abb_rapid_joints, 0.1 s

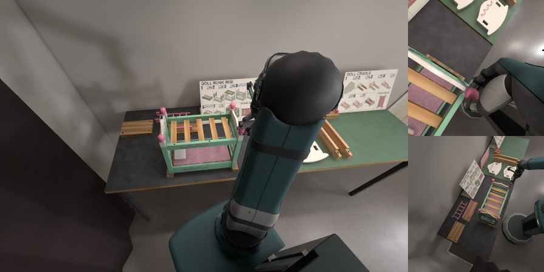R joints 42 9 119 52 75, 381 -243 340, 28 53 -80, -37 -71 -60, 23, tips 15 27 124, 21 65 126, 4 65 125. Torso joints 727. Base. Camera 8 138 895, 57 -29 -77, -45 -89 0
MoveAbsJ [42.3,8.9,118.6,52.3,75.2], vmax, fine, tool0;
g_MoveTo 22.7;
Set_thumb [15.0,27.0,124.4];
Set_index [21.2,64.9,125.6];
Set_middle [3.6,64.6,125.0];
Set_torso [727.4];
Set_base [0.0,0.0,0.0];

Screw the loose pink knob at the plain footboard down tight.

MoveAbsJ [41.0,6.3,121.9,51.8,107.0], vmax, fine, tool0;
g_MoveTo 7.7;
Set_thumb [17.1,43.2,120.3];
Set_index [20.3,54.9,122.5];
Set_middle [4.0,60.4,123.3];
Set_base [0.1,0.0,0.0];
